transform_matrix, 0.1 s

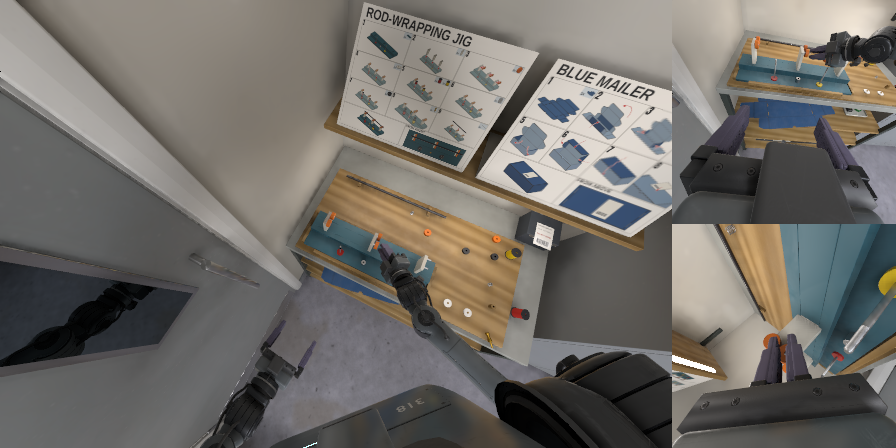R 377 -250 124, 85 -3 -53, -46 45 -77, 12. L 201 104 201, 60 -68 -42, -75 -66 0, 94. Base. Camera 213 -17 957, 34 -11 -93, -31 -95 0
right matrix: -0.260 -0.460 0.849 0.377 -0.894 0.448 -0.031 -0.250 -0.366 -0.767 -0.527 0.124; gripper: 0.012
left matrix: 0.276 -0.754 0.596 0.201 -0.319 -0.657 -0.683 0.104 0.907 -0.002 -0.422 0.201; gripper: 0.094
base: 0.000 0.000 0.000

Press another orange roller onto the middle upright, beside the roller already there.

right matrix: -0.259 -0.460 0.849 0.378 -0.893 0.449 -0.029 -0.249 -0.368 -0.766 -0.527 0.124
